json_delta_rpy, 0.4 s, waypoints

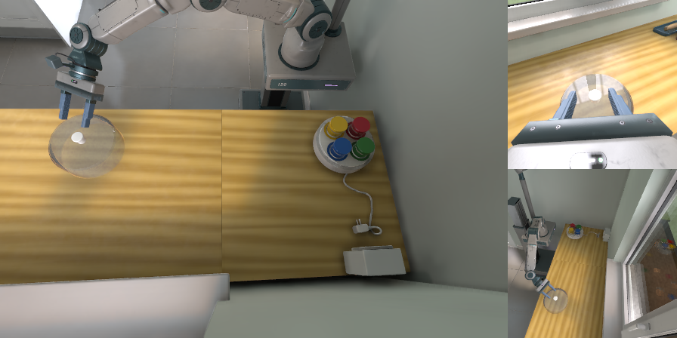R 412 -723 150, 78 -32 -54, -38 -93 1, 60. Camera 816 -267 827, -34 8 -94, 4 100 8

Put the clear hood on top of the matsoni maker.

{"arm": {"position": {"x": 8.9, "y": -5.5, "z": -13.9}, "rotation": {"roll": 0.1, "pitch": 0.0, "yaw": 1.9}, "grip": 0.59}}
